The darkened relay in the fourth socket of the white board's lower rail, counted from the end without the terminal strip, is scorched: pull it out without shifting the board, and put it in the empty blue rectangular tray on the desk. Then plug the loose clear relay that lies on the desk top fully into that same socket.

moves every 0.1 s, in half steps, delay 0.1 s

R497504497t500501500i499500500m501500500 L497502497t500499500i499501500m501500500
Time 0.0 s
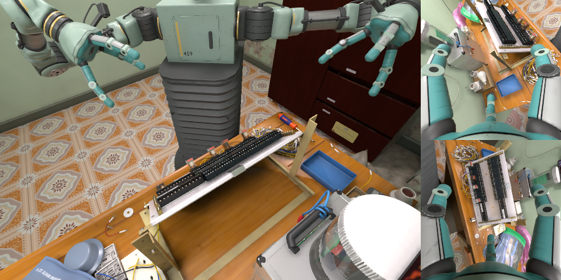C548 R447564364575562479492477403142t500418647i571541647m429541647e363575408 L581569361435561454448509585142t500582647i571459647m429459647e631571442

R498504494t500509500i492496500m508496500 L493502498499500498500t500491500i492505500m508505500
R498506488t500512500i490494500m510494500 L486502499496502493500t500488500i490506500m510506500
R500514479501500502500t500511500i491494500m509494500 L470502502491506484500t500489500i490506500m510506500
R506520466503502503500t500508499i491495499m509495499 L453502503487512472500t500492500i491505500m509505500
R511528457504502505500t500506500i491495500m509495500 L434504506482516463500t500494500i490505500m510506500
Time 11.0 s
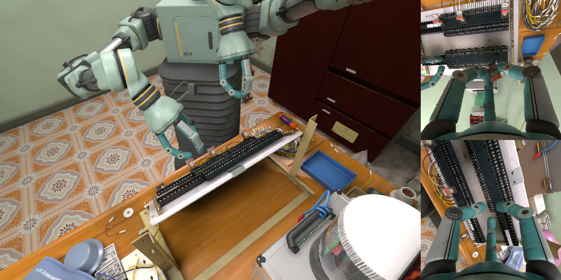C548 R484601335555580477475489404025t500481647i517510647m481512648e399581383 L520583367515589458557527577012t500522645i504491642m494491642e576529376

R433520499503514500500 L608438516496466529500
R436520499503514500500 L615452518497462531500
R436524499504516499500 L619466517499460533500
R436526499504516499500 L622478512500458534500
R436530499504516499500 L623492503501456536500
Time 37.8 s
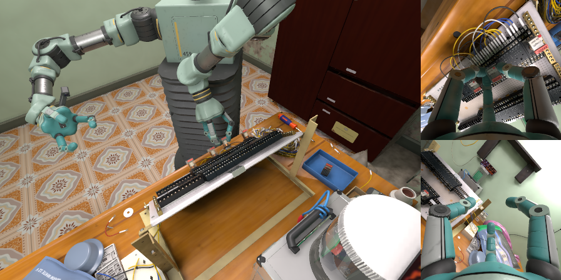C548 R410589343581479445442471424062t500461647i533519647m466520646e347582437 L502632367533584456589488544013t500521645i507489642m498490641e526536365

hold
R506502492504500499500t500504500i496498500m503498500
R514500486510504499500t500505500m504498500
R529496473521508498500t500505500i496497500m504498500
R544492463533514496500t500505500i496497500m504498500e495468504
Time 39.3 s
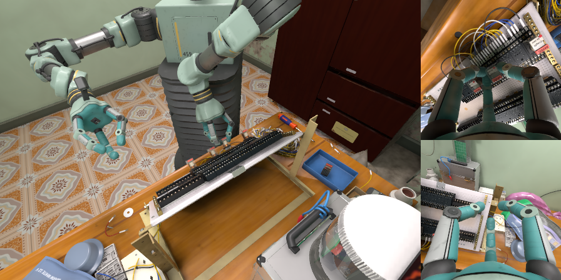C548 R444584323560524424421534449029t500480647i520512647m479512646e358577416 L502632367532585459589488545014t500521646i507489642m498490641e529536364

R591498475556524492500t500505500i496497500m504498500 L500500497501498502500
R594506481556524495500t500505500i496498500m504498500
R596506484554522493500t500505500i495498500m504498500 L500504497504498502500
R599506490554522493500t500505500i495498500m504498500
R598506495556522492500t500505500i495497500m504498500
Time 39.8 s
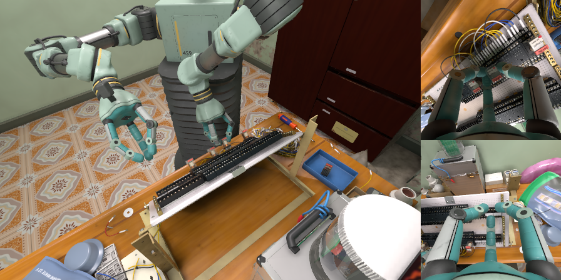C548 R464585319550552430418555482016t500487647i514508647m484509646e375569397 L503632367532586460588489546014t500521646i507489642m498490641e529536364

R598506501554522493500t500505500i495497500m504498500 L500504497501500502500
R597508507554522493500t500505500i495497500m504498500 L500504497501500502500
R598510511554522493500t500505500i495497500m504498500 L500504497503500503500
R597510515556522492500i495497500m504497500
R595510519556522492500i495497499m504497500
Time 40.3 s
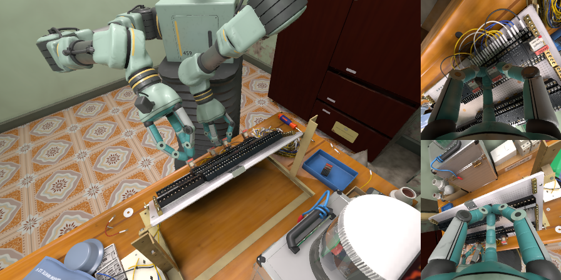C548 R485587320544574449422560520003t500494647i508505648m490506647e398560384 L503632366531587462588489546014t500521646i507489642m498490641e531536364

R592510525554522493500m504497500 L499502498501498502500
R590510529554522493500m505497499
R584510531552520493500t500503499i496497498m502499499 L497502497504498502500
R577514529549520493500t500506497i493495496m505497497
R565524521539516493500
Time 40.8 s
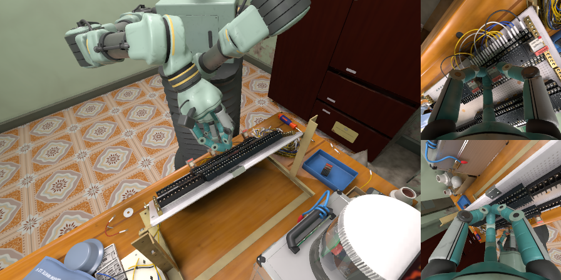C548 R505589328543587476432549555000t500494648i507504648m492504647e422555378 L503632366530588463588490547014t500521646i507489642m498490641e532536363

R549534511530512495500i493495496m505497497 L499502498501498502500
R531546500
R518552490509504498500 L497502497501498502500
R511552485t500505497i493496496 L497502497503500500500
R506548485 L497502497503500500500
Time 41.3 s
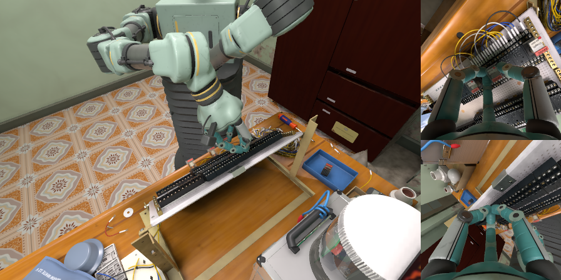C548 R514597330544589488438540567000t500494647i506504648m492504647e434559377 L503632366529589464587490547014t500521646i507489642m498490641e534536363

R505540488t500504497
R504534489i494496496 L497502497501498502500
R504526492
R500524494 L497504497503498503500
R500522494
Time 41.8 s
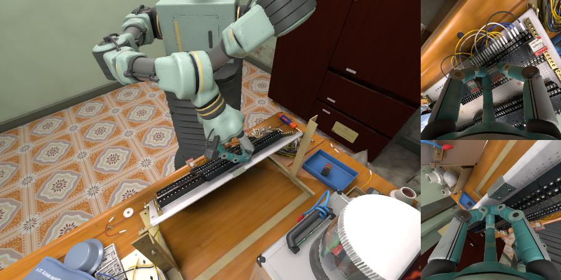C548 R515604328545589488438540567000t500493647i506503647m492503646e436564377 L503632366529589466587490548014t500521646i507489642m498490641e535536363

Rt500505498i495499498
R499522493t500505498i495500498
Rt500504498m504500498
hold
Rt500509494i489497493m511497494 L499502496
Rt500503498i496501498m504501499
Rt500503498i496502498
Ri497502499
Rt500502498
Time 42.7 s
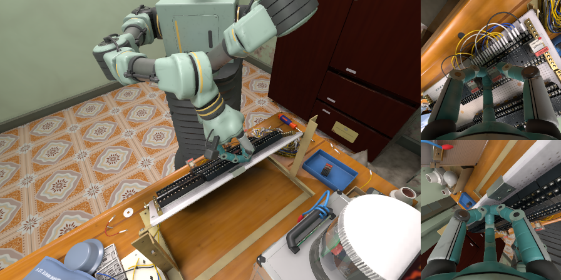C548 R515604328545589487438541567000t500492646i506502646m493502646e436564377 L503632366528590466587491548014t500521646i507489642m498490641e536537363

Ri497503499 L496504495
Rm503502499
R500520494t500502499
Ri498504499 L497502497
Rt500502499
hold
Rt500501499i498504500
Ri498505500 L499504496
L499506493502500499500
R499522496 L502508490
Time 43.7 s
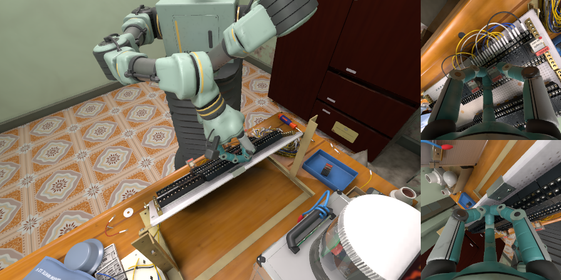C548 R515604329544589487438541567000t500491645i506502645m493502645e436564377 L503632366528590466587491548014t500521646i507489642m498490641e536537363

L502510490
R499524496 L504512489503500500500
L504512489
R497524497 L505514488502500499500t500471483i477519479m518519481
R499526496 L506518485t500468480i474521475m521521477
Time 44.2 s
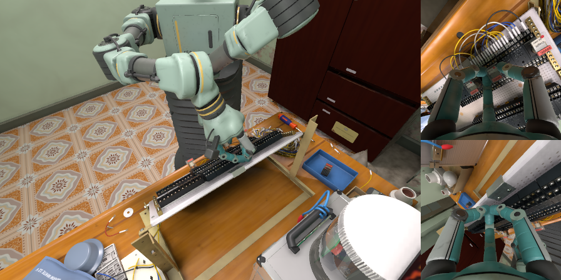C548 R515604329544589487438541567000t500491645i506501645m493501645e436564377 L503633365528590468587490548013t500521646i508489642m498490641e537537363

Rm502504500 L507522484t500465477i471523470m524523472
R498526494 L509522482t500463475i469523467m525524470
R499526496 L509522479t500464476i469523468
L509522479
hold
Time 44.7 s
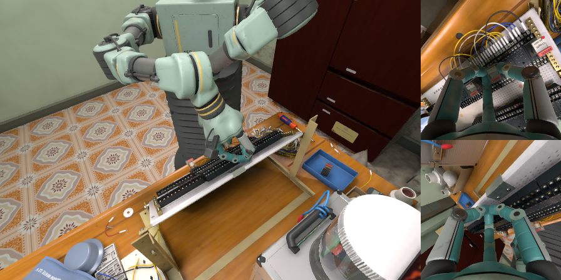C548 R515604329545588486438541566000t500490645i506500644m493500644e435565377 L504634365529590468587489548013t500520645i508490642m498490640e536538362

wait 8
Rm502506501
hold
hold
Rm502506500
hold
hold
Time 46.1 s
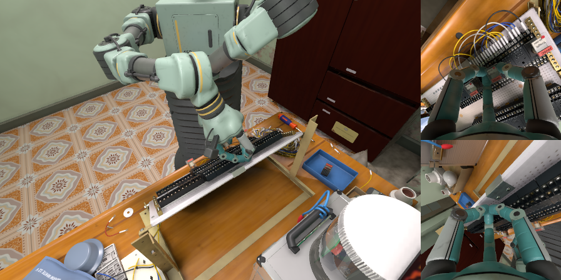C548 R515604329545588486438542566000t500489645i506499644m492500644e436565376 L504634365529590468587489548013t500521645i508490642m498490640e537538362

Rm502506501
hold
hold
hold
hold
hold
hold
hold
hold
Rm501507501
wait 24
R499526493
hold
hold
hold
hold
hold
hold
L509524479498500501500
L509526479497498503500
R500528494 L510528478498496504500
L512528477497496505500
L511530475497496505500
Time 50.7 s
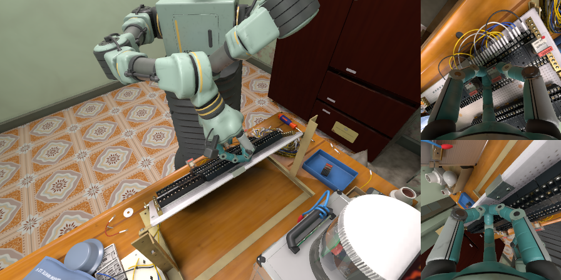C548 R515604329545588486438542567000t500489645i506499644m492500644e436565376 L504634365529590468587490549013t500520645i508490642m498490640e537538362

R499530493 L511532475
Rm501508501
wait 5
L512532474
L512534474
L514536473
hold
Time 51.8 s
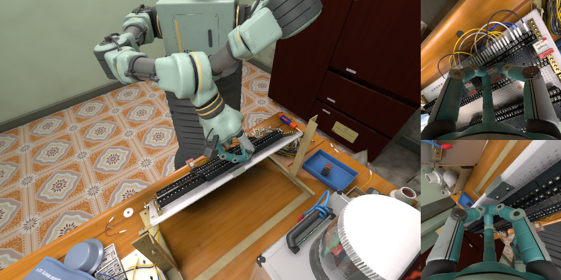C548 R515604329545588486438542566000t500489646i506499644m492499644e436565376 L504634365527591467586492551013t500521644i509490642m499490640e539539362

L514536473
hold
hold
hold
hold
hold
hold
hold
hold
hold
R501530492
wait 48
L512532474
R501528492 L510528478
R501526492 L507520484
R502524490 L502514487
R502522490m501508501 L499508493
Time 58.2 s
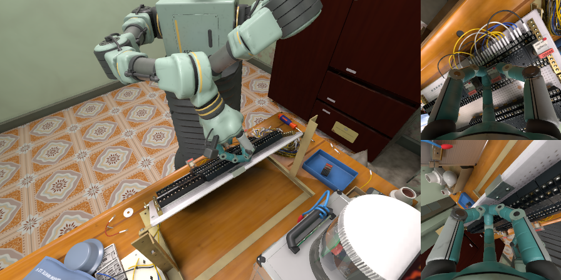C548 R515604329545588487438541567000t500490645i505500644m492500644e436565376 L504634365527591468586492551013t500520644i509490642m499490640e539539362

L496502495
R502520493 L496500498498500501500e497492505
R500520494 L496500498
R500520494 L496500498
Rm502505501
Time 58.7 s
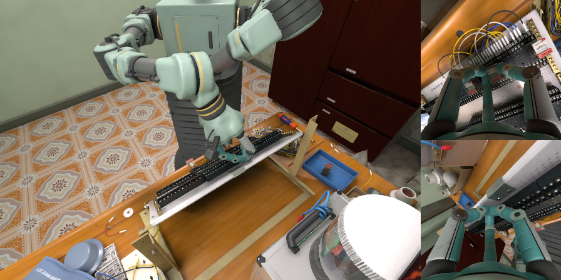C548 R515604328544589487438540567000t500491645i505502644m491502644e436564377 L504634365528590467586492551013t500520644i509490642m499489640e538538362

hold
hold
hold
hold
hold
hold
Rm502505501
hold
hold
hold
hold
hold
R499520496
Rm503505500
hold
hold
hold
Rm503505501
hold
hold
hold
hold
hold
hold
hold
hold
hold
hold
hold
hold
hold
hold
hold
Rm503505500
hold
hold
hold
hold
hold
hold
hold
hold
hold
hold
hold
Rm504505500
hold
hold
hold
hold
hold
hold
hold
hold
hold
hold
hold
hold
hold
hold
hold
hold
hold
hold
hold
hold
hold
hold
hold
hold
hold
hold
hold
hold
hold
Rm505505500
hold
hold
hold
hold
hold
hold
hold
hold
hold
hold
hold
hold
hold
Rm504505500
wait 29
L494500500
hold
L493498501
hold
hold
hold
hold
hold
hold
hold
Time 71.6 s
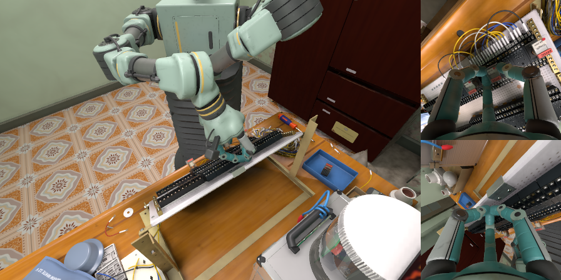C548 R515604328544589487438540567000t500491645i505502645m492502645e436564377 L504634365527590467586493551013t500520645i509490642m499490640e538538362

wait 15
Li469524468
hold
L497502497500500500500
hold
hold
hold
L499502496
hold
hold
Li470524468m523524470
Lt500468481i474520475m521521475
L496502498t500486494i489510492m508510492
R499518496 L494500500t500501500i503500500m497500500
R499514496 Lt500502500i505499501m495499500
R499510496 L494500500t500503500i506499501m494499500
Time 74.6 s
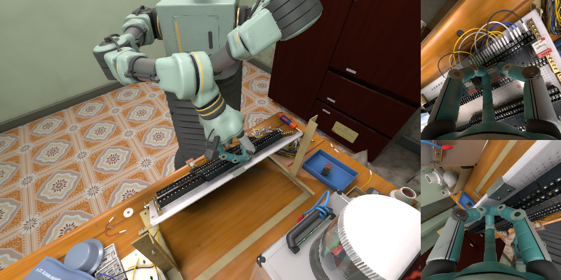C548 R515604328544589487438541567000t500491645i505502645m492502645e436564377 L504633365528590467586493551015t500522645i510489643m498489641e538538362

R497502497 L494500502i504500500
R497492497 L493496504i502500500m498500500
R494478500 L491492508
R490462503 L486486512i499500500m501500500
R484448503t500507497i492498495m508498496 L485480516
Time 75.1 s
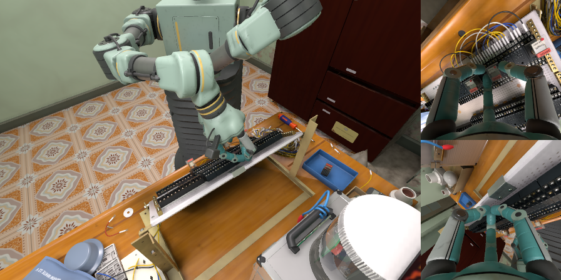C548 R515603329544589488438540567001t500492645i507505646m494506645e436563377 L503632366527590467586493551022t500525645i514488643m493488640e537537363

R480442498t500496502i505505502m498503502 L484476519500500500500m502500500
R471436488t500496502i502503501m500502501 L484468521i501499500m499499501
R463430479t500496502i503503501 L481460524i505499502m490498504
R457426471i500500501m502499501 L478452527t500500501i507499503m487499505
R454426471t500501500i500498500m502497500 L478448527m487500504
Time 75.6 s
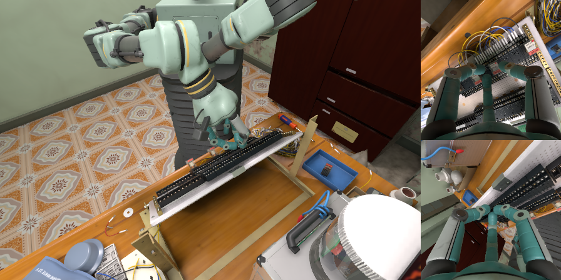C548 R510589328544589488438540567007t500490646i509509647m493509647e433555378 L500626371527590467586493551023t500525645i515487643m492487642e535533365

R462440474t500502500i499498500m502496500 L480456522t500501501i504500502m492500503
R472456479i497497499m502496499 L485468516m495500502
R486478486t500498501i497497500 L491484508i502500500m497500501
Ri497497500 Li501500500
Rt500498500i496498499 Li501500500
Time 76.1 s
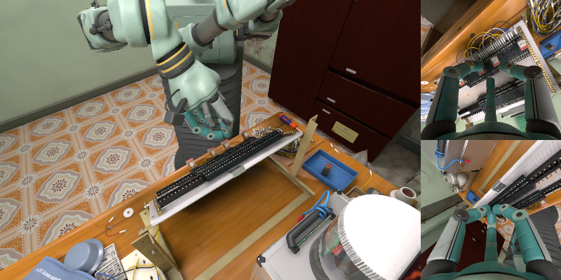C548 R503577325544589488438540567002t500491646i508507647m494505647e434547380 L497617376527590467586493551034t500525646i521487646m479487647e533526369

Rt500504498i495497496m506497496
Rt500511494i487493491m514493491
Rt500516491i481490485m520490485
Rt500513493i483491488m518491487
R499500493t500497502i502502501m499501501
Rt500500502i500501502m500501501
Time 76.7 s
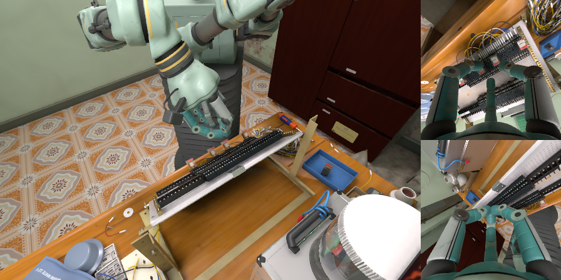C548 R503577325544589488438540567000t500493645i506504645m495503646e434546380 L497616376527590467586493551034t500525646i522487646m478487647e533526369

hold
R499502493t500503500
Rt500504497i495498496m506497496
Rt500510494i487493491m514492491
Rt500507496i491495493m511494493
R498500494t500503498i494497496m507496496
R495500494t500494500i503502499m497501499
R486498493t500483501i514508501m485508500
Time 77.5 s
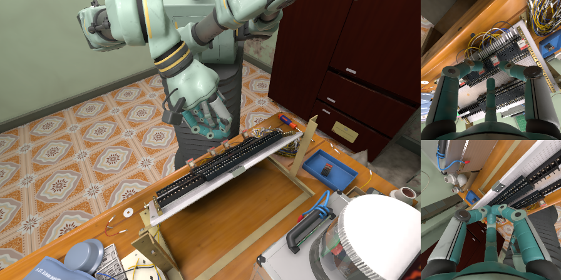C548 R502577325544589488438540567000t500494646i507505646m495504646e434546380 L497616376527590467586493551034t500525646i522487646m478487647e533526369

R476496494t500479501i518511501m480511501
R468496496m483510501
R462494498
R459494498i504502500m496502500
R461494497i501500500
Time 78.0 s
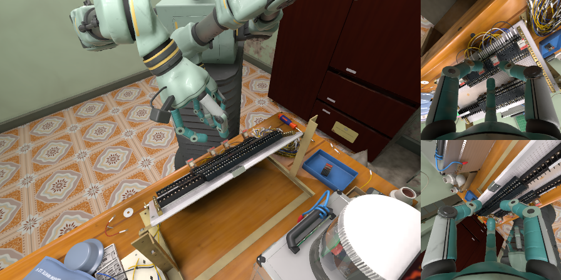C548 R497576325544589488438540567040t500472647i524515647m477514647e429546380 L497616376527590467586493551034t500525646i522487646m478487647e533526369

R465496496
R473496496
R482498494t500501500i499499500m500499500
hold
hold
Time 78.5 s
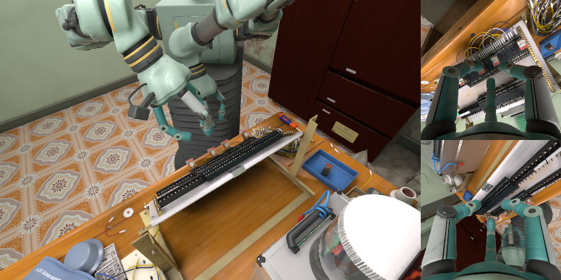C548 R490574326544589488438540567042t500471647i525515647m475515647e422545381 L497616376527590467586493551034t500525646i522487646m478487647e533526369

hold
R500502494
hold
hold
hold
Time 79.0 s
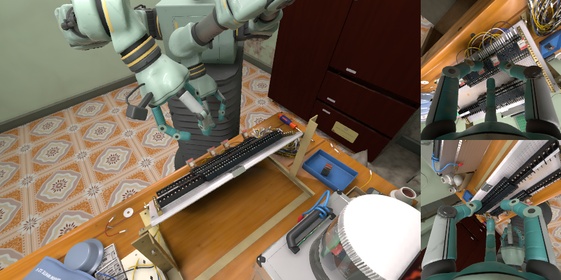C548 R490574326544589488438540567040t500472647i524514647m475514647e422545381 L497616376527590467586493551034t500525646i522487646m478487647e533526369

hold
hold
hold
hold
hold
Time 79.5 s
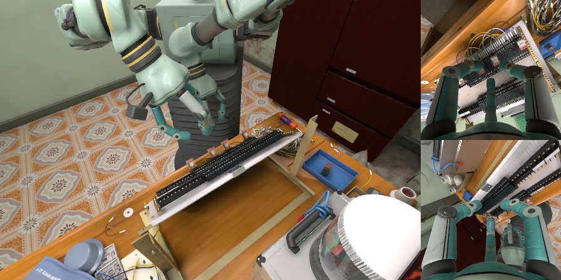C548 R490574326544589488438540567040t500472647i524514647m475514647e422545381 L497616376527590467586493551034t500525646i522487646m478487647e533526369

done
